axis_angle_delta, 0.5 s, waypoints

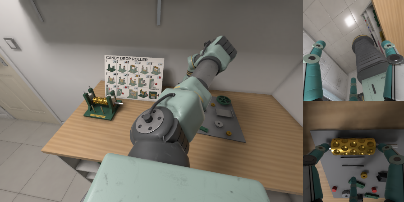R -94 -786 52, 0 0 -100, -83 56 0, 130, tips 0 -73 146, 63 37 147, -63 36 146. L 453 11 433, 0 0 -100, 0 -100 0, 142, tips 0 82 147, 71 -41 147, -71 -41 147. Base. Head -80 42. Camera 38 -86 582, 13 -73 -67, -98 -18 0

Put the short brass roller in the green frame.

right position: 0.0 0.0 -0.1; rotation: -0.71 0.60 0.38 0.1; gripper: 10.4; thumb: 0.0 1.0 0.0; index: -1.0 -0.6 0.0; middle: 1.5 -0.8 0.0
left position: 0.0 0.0 0.0
base: 0.0 0.0 0.0
head: 0.1 0.0
